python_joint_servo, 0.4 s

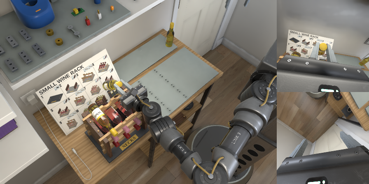R joints 142 54 -141 119 -71 21 -172, 432 -420 291, 0 0 -100, 68 74 0, 110. L joints 97 96 -107 120 1 -14 -93, 557 500 373, 97 -19 -15, -19 -98 0, 24. Torso joints 874. Base. Camera 134 903 1216, 34 -42 -84, -78 -62 0
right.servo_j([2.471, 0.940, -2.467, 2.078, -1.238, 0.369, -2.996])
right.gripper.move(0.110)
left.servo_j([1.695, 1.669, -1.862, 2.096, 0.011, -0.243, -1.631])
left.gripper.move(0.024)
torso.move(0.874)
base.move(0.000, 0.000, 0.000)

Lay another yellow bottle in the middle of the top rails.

right.servo_j([2.470, 0.941, -2.468, 2.077, -1.238, 0.368, -2.999])
left.servo_j([1.732, 1.733, -1.940, 1.976, 0.058, -0.075, -1.674])
left.gripper.move(0.000)
